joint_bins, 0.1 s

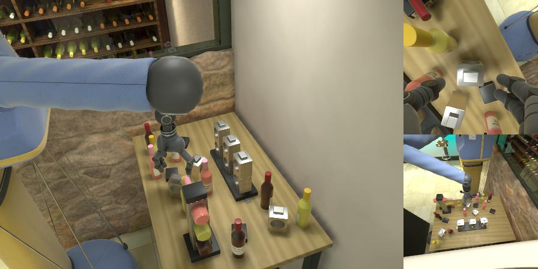R joints 94 34 -124 120 -61 -13 29, 580 -157 146, 0 0 -100, -80 60 0, 91, tips 0 -58 176, 15 56 178, -15 56 178. Torso joints 919. Base. Camera 464 -1070 1010, 20 77 -61, 95 -31 -8

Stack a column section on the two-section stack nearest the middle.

127 128 128 127 128 127 127 153 128 128 128 128 128 128 128 128 128 128 128 128 128
